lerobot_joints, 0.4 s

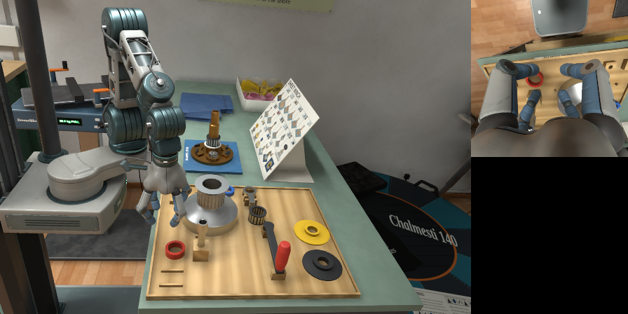R joints -40 101 -4 133 0 51 -99, 314 -118 944, 0 1 -100, 78 63 0, 59, tips 0 -39 157, 40 0 158, 0 39 157, -40 0 158. Torso joints 583. Base. Camera 374 -851 1550, 13 86 -50, 99 -9 10
{"j1.pos": -40.3, "j2.pos": 101.0, "j3.pos": -4.1, "j4.pos": 133.3, "j5.pos": -0.2, "j6.pos": 51.5, "j7.pos": -99.4, "grip.pos": 37, "thumb_x.pos": 0.0, "thumb_y.pos": -39.1, "thumb_z.pos": 157.2, "index_x.pos": 39.5, "index_y.pos": 0.0, "index_z.pos": 157.5, "middle_x.pos": 0.0, "middle_y.pos": 39.1, "middle_z.pos": 157.1, "ring_x.pos": -39.6, "ring_y.pos": 0.0, "ring_z.pos": 157.6, "t1.pos": 583.1, "forward.pos": 0.0, "left.pos": 0.0, "turn_left.pos": 0.0}

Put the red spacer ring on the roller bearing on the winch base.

{"j1.pos": -37.8, "j2.pos": 97.8, "j3.pos": 11.2, "j4.pos": 126.7, "j5.pos": 0.1, "j6.pos": 42.1, "j7.pos": -90.9, "grip.pos": 37, "thumb_x.pos": 0.0, "thumb_y.pos": -39.1, "thumb_z.pos": 157.2, "index_x.pos": 39.0, "index_y.pos": 0.0, "index_z.pos": 157.4, "middle_x.pos": 0.0, "middle_y.pos": 38.9, "middle_z.pos": 157.0, "ring_x.pos": -39.7, "ring_y.pos": 0.0, "ring_z.pos": 157.6, "t1.pos": 582.8, "forward.pos": 0.2, "left.pos": 0.0, "turn_left.pos": 0.0}
